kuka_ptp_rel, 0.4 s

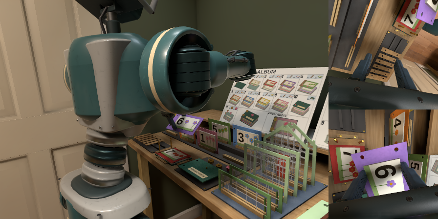R joints 90 -3 -100 105 -124 86 19, 391 115 162, 51 11 -85, 85 2 52, 71. L joints 97 45 -98 86 -78 95 -50, 484 254 200, -19 -1 -98, -98 1 19, 48. Torso joints 404. Base. Camera -300 -516 409, 68 71 -20, 71 -70 -7

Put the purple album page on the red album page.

R: PTP_REL {A1 -5.52, A2 -2.06, A3 4.87, A4 -9.56, A5 13.97, A6 1.78, A7 -0.54}
R: GRIP(60.8)
L: PTP_REL {A1 -5.29, A2 12.46, A3 -2.35, A4 10.11, A5 -9.07, A6 -9.49, A7 -8.34}
L: GRIP(106.2)
